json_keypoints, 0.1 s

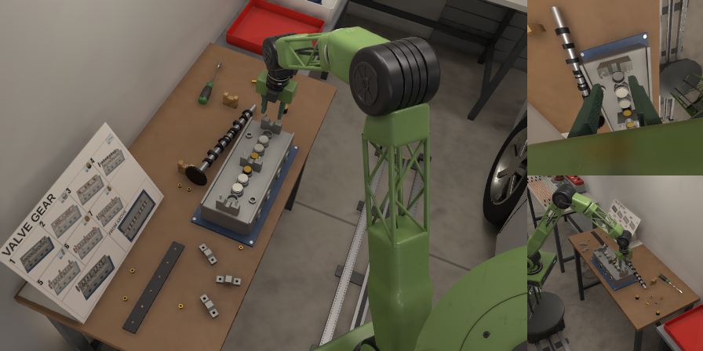R 818 -33 168, 0 0 -100, -74 -67 0, 42. Base. Camera -2 523 1205, 48 -33 -81, -44 -89 11
{"arm": {"points": [818.9, -33.2, 288.1, 841.5, -11.9, 168.1, 795.1, -53.5, 168.1]}, "base": [0.0, 0.0, 0.000]}

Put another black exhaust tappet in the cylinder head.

{"arm": {"points": [854.0, -70.1, 281.1, 877.1, -49.1, 161.1, 830.7, -90.8, 161.1]}, "base": [0.0, 0.1, 0.000]}
